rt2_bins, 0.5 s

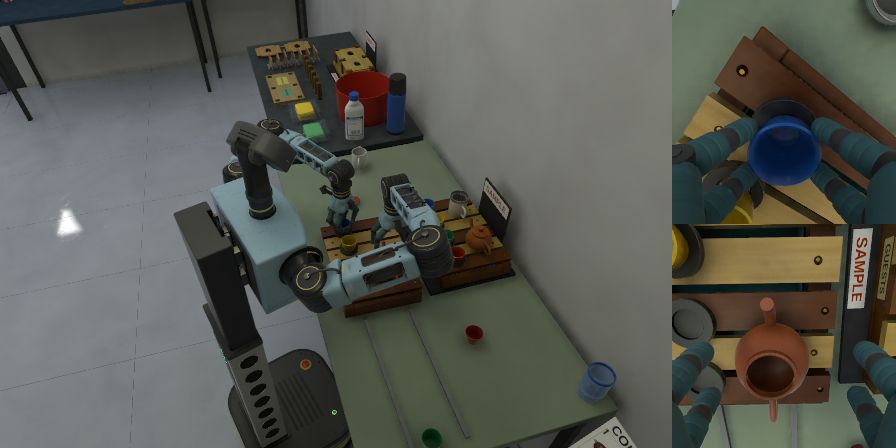R 423 -59 1004, 1 0 -100, 95 -31 0, 97, tips 19 -56 131, 19 56 131, -19 56 131, -19 -56 131. L 368 150 941, 0 0 -100, 94 34 0, 36, tips 19 26 131, 19 -26 131, -19 -26 131, -19 27 131. Base. Camera -203 -870 2072, 34 63 -70, 86 -51 -4

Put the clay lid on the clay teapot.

0 128 128 128 128 128 128 35 128 128 128 128 128 128 128 128 128 128 128 128 128 128 145 128 128 128 129 128 133 128 128 122 128 128 122 128 128 133 128 128 128 128
